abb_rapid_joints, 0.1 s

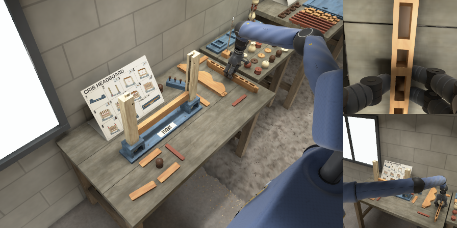R joints 93 46 -125 48 -60 22 0, 923 -704 738, 9 1 -100, -16 99 0, 18, tips 0 -21 175, 15 20 177, -15 20 177. Torso joints 637. Base. Camera 8 436 1889, 55 -40 -74, -58 -81 1
MoveAbsJ [93.0,45.6,-124.8,48.3,-60.2,22.4,-0.1], vmax, fine, tool0;
g_MoveTo 18.4;
Set_thumb [0.0,-20.5,175.3];
Set_index [15.2,20.3,177.2];
Set_middle [-15.2,20.5,177.0];
Set_torso [636.9];
Set_base [0.0,0.0,0.0];

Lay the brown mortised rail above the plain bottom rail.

MoveAbsJ [93.3,45.7,-124.8,48.6,-60.3,22.3,-0.1], vmax, fine, tool0;
g_MoveTo 3.4;
Set_thumb [0.0,2.4,164.4];
Set_index [15.2,1.2,169.7];
Set_middle [-15.2,2.4,169.8];
